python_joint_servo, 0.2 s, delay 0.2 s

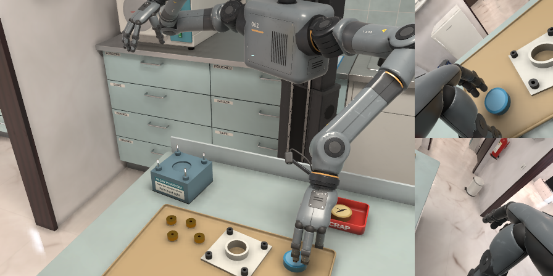R joints 39 71 -5 139 71 -104 58, 477 -225 1187, 1 0 -100, 100 0 1, 96, tips 17 -13 122, 29 106 123, 6 107 125, -18 107 121. L joints 59 98 -91 99 55 -33 71, 564 547 912, -1 -1 -100, -88 -47 2, 69, tips 17 -4 124, 27 -89 125, 6 -89 125, -13 -40 67. Torso joints 667. Base. Camera 1141 962 1570, -53 -70 -49, -78 62 -3
right.servo_j([0.674, 1.239, -0.089, 2.424, 1.239, -1.808, 1.015])
right.gripper.move(0.096)
right.move_thumb(0.017, -0.013, 0.122)
right.move_index(0.029, 0.106, 0.123)
right.move_middle(0.006, 0.107, 0.125)
right.move_ring(-0.018, 0.107, 0.121)
left.servo_j([1.035, 1.712, -1.594, 1.736, 0.968, -0.574, 1.245])
left.gripper.move(0.069)
left.move_thumb(0.017, -0.004, 0.124)
left.move_index(0.027, -0.089, 0.125)
left.move_middle(0.006, -0.089, 0.125)
left.move_ring(-0.013, -0.040, 0.067)
torso.move(0.667)
base.move(0.000, 0.000, 0.000)

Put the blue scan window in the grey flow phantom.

right.servo_j([0.676, 1.239, -0.090, 2.424, 1.240, -1.810, 1.016])
left.servo_j([1.118, 1.648, -1.672, 1.619, 1.145, -0.456, 0.961])
left.gripper.move(0.070)
left.move_index(0.027, -0.090, 0.125)
left.move_middle(0.006, -0.090, 0.125)
left.move_ring(-0.013, -0.040, 0.066)
